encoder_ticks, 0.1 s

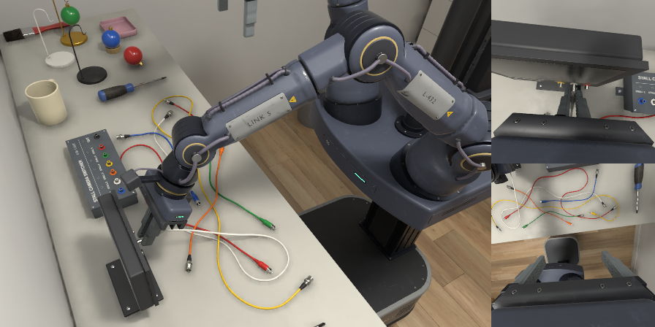R joints -10 10 14 80 -21 98 23, 405 -186 1146, 0 0 -100, 0 -100 0, 110. L joints -34 64 -34 63 1 36 20, 701 50 874, 49 3 -87, 5 -100 0, 10. Torso joints 459. Base. Camera 747 507 1521, -34 -61 -72, -89 45 4
1930,2164,2208,2959,1811,3165,2310,110,1662,2779,1660,2762,2061,2452,2281,10,459,0,0,2048

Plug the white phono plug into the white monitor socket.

1930,2165,2208,2958,1810,3165,2309,110,1672,2787,1664,2742,2061,2452,2275,0,459,0,0,2048
